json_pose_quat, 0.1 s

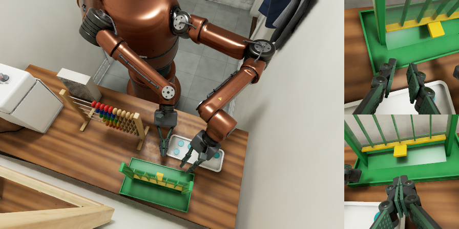R 697 341 77, 79 21 -58, 25 -97 0, 0. L 726 456 85, 47 -24 -85, -44 -90 1, 23. Camera 883 405 867, -42 -10 -90, -31 95 4
{"right": {"position": [0.697, 0.341, 0.077], "rotation": [0.060, -0.882, -0.112, -0.454], "gripper": 0.000}, "left": {"position": [0.726, 0.456, 0.085], "rotation": [0.065, 0.938, -0.215, 0.264], "gripper": 0.023}}

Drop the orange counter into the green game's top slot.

{"right": {"position": [0.666, 0.319, 0.091], "rotation": [0.057, -0.882, -0.112, -0.455]}, "left": {"position": [0.695, 0.498, 0.082], "rotation": [0.025, 0.971, -0.149, 0.186], "gripper": 0.032}}
